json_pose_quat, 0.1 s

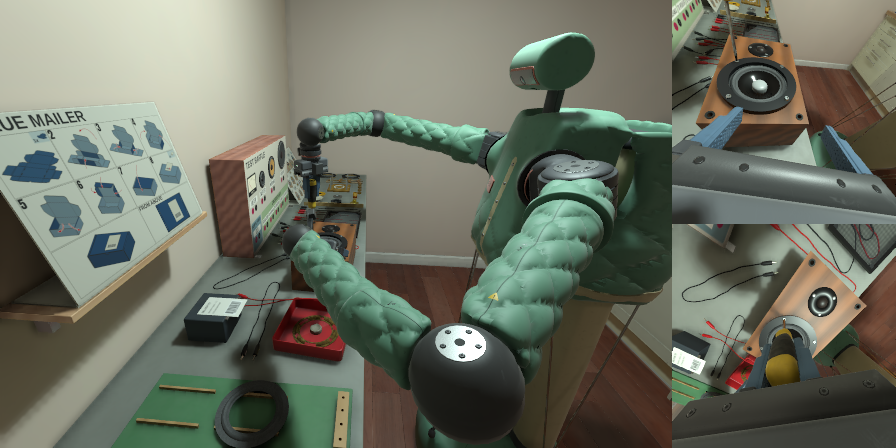R 725 -81 1100, 0 0 -100, -64 -77 0, 29. L 640 103 984, -18 -83 -53, -98 22 0, 110. Base. Camera 495 952 1443, 13 -91 -40, -99 -14 1
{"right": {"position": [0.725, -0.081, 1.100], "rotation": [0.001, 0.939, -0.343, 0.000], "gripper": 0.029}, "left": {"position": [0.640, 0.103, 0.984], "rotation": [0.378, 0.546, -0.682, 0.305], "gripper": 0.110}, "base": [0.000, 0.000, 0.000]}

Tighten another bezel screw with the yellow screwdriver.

{"right": {"position": [0.725, -0.081, 1.098], "rotation": [-0.003, 0.835, -0.550, 0.001], "gripper": 0.019}}
